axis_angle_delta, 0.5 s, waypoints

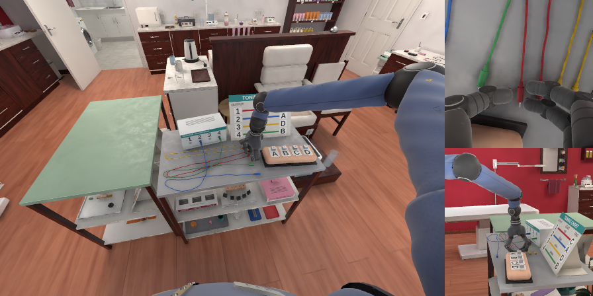R 791 -177 20, 9 3 -100, 95 29 9, 18, tips 0 -21 158, 15 20 160, -15 19 160. Base. Camera 139 -8 747, 70 -1 -72, -2 -100 0

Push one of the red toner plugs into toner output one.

position: 0.0 0.2 -1.6; rotation: 0.73 -0.68 0.05 0.5; gripper: 1.8; thumb: 0.0 -0.1 0.0; index: 0.0 0.1 0.1; middle: 0.0 0.0 0.0
base: 0.0 0.0 0.0
